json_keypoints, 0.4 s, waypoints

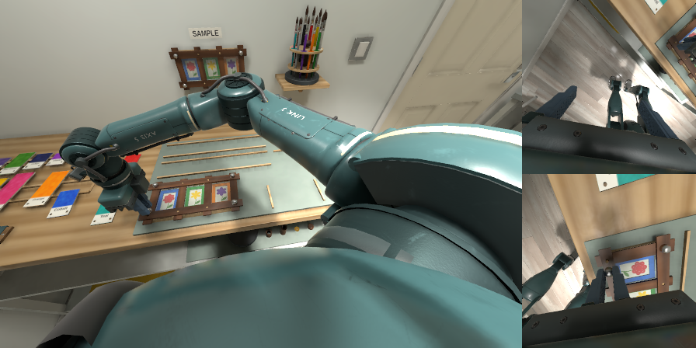R 487 31 932, 0 -1 -100, 86 -51 0, 14. L 332 252 1129, 0 0 -100, 0 -100 0, 110. Base. Head -40 48. Camera 90 -50 1348, 51 -43 -74, -64 -77 0
{"right": {"points": [487.2, 32.2, 1052.0, 472.0, 39.8, 932.0, 501.3, 22.6, 932.0]}, "left": {"points": [331.4, 251.9, 1248.6, 331.7, 186.9, 1128.6, 331.4, 316.9, 1128.5]}, "base": [0.0, 0.0, 0.000], "head": [-0.698, 0.836]}

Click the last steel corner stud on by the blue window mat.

{"right": {"points": [491.8, 42.4, 1043.9, 483.4, 46.9, 923.9, 500.7, 36.8, 923.9]}, "left": {"points": [331.5, 251.2, 1248.8, 331.7, 186.1, 1128.9, 331.5, 316.1, 1128.8]}, "base": [-0.1, 0.0, 0.000], "head": [-0.695, 0.835]}
